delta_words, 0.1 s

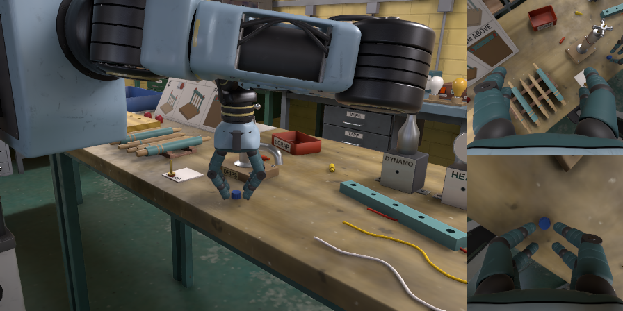R 8 287 705, 0 100 0, 100 0 -3, 25, tips 19 -21 131, 19 20 131, -19 19 131, -19 -19 131. L -162 59 1028, 59 81 5, 9 0 -100, 112, tips 19 66 131, 19 -66 131, -19 -66 131, -19 66 131. Base. Camera 1174, 0 30 95, 100 -1 0

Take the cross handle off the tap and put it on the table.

R up 58 tipaway 0 open 1t500500500i500500500m500501500r500498500 L right 0 B500500500
